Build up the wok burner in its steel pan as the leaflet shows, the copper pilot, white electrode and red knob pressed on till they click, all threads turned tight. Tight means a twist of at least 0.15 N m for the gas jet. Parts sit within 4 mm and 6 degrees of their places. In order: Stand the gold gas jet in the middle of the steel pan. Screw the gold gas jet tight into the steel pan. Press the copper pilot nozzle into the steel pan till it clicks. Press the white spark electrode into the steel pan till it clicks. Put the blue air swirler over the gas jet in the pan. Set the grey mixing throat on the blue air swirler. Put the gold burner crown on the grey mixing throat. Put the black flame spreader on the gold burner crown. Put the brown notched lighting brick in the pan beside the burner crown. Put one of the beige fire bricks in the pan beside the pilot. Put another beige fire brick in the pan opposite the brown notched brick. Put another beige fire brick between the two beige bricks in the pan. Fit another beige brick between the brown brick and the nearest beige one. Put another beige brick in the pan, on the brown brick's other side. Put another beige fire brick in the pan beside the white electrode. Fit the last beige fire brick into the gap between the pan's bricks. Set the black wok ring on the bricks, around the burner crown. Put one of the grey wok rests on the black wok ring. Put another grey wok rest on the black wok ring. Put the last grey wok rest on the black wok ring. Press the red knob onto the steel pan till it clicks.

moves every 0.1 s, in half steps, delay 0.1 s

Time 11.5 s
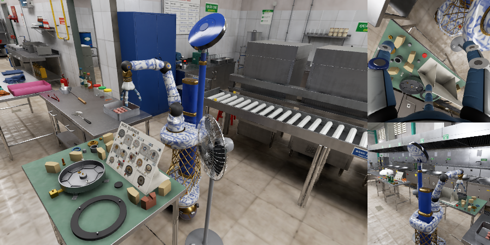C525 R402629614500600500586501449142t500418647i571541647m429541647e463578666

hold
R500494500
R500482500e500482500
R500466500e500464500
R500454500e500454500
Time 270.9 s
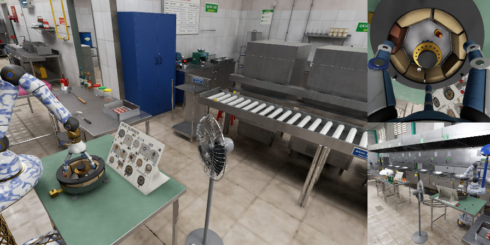C525 R357682494500600500570500572142t500418647i571541646m429541646e305556490

R498498498500544500500e492504515
R496498499500544500500
R498500500500542500500
R498508498500530500500
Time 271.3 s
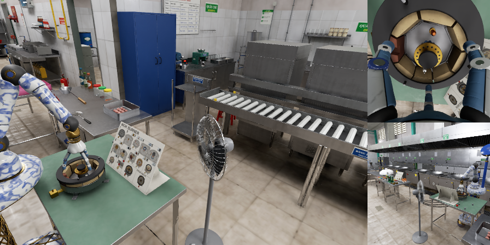C525 R357681494500600500589500546142t500418647i571541646m429541646e304557492

R500518498500516500500
R502522498
R504520497
R504512497
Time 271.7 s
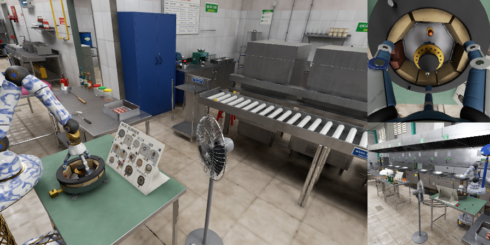C525 R357685493500600500593500536142t500418647i571541646m429541646e305558495

R503504495
R503500495
R505500495
R505500495
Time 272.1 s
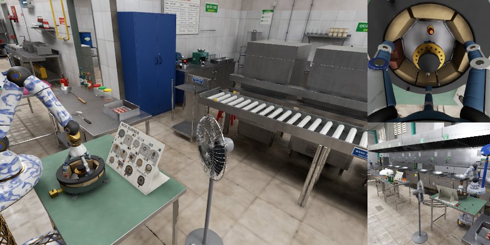C525 R357686493500600500593500536142t500418647i571541646m429541646e307559495

R505500495
R506498497
R506500497
R504500497m498502499
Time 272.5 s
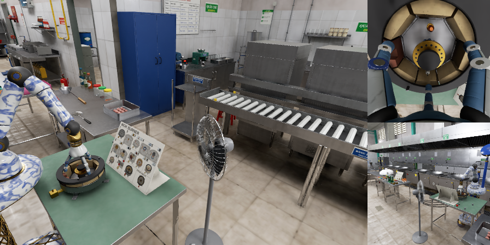C525 R359686492500600500593500536142t500418647i571541646m431539647e308559495

R504500497m497503499
Rm496503498
R502500498m495504498
Rm494504497
Rm493505497
hold
Rm492505496
R498498502m491506496
R493494507
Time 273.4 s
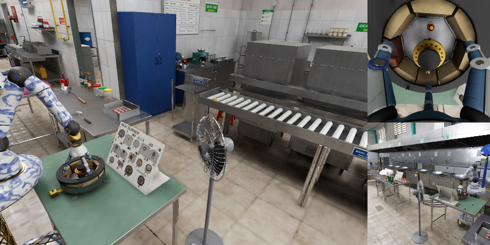C525 R359686492500600500593500536142t500418647i571541646m432539648e308559495

R491486507m491506496
R491480507m494504496
R495478505m500500499
R496480503m504497502
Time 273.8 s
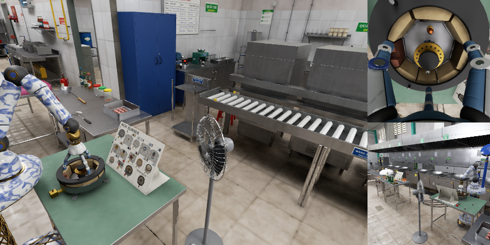C525 R357683493501600500593499536142t500418647i571541646m424545644e305558494

R498486500m505497502
hold
hold
hold
hold
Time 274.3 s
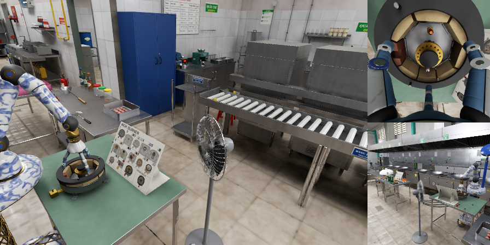C525 R357681493500600500593500536142t500418647i571541646m429541646e303556493

R500500500500488500500
R502500500500474500500
R502502500500462500500
R500502500500456500500
